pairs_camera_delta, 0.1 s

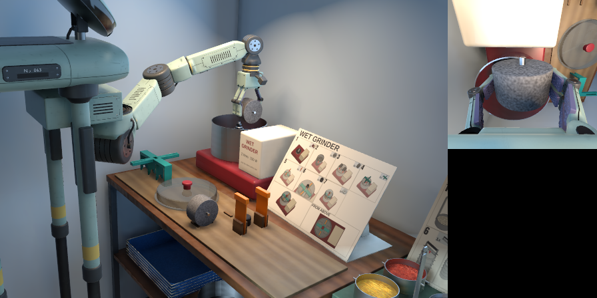R 91 -144 1766, -5 95 31, -81 14 -57, 89. Base. Camera 1479, 4 -94 -33

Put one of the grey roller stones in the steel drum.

position x=+5 y=-7 z=+30 rotation rx=+0.7 ry=+0.0 rz=-0.2 grip=-10 | base forward=+0 left=+0 turn_left=+0.0
